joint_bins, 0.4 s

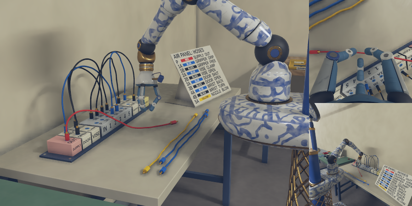R joints -9 47 -31 97 44 57 -70, 530 -41 115, -4 26 -96, 90 43 8, 24, tips 0 -20 146, 17 10 147, -17 10 146. Torso joints 595. Base. Camera 110 1279 530, 27 -92 -27, -96 -27 -3

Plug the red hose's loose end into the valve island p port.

108 145 108 109 91 144 136 43 128 128 128 128 128 128 128 128 128 127 128 128 128
